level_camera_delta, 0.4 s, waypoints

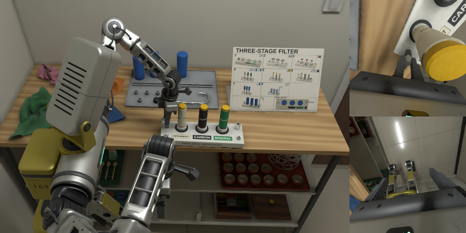R -26 825 532, 0 100 0, -1 0 -100, 110. L -22 1003 1034, -10 99 -3, 21 -1 -98, 17. Base. Camera 1938, 1 69 72, 100 -1 0

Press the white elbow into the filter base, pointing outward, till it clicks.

R500500500 L499509501500500500483 B500500500
